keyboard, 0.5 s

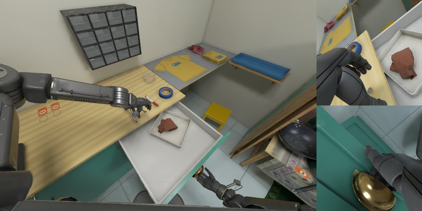R 234 701 149, -61 -20 76, -12 98 16, 0, tips 54 80 67, 19 67 88, 4 70 93, -11 66 89, -28 62 93. L -77 484 376, 0 100 0, -68 1 -74, 60, tips 13 -3 104, 17 -76 105, 4 -75 105, -11 -76 102, -23 -74 92. Base. Head 2 49. Camera 1498, 0 75 66, 100 0 0

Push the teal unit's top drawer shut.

R> a49 f5 w56 little 0 -1 0 L> w1
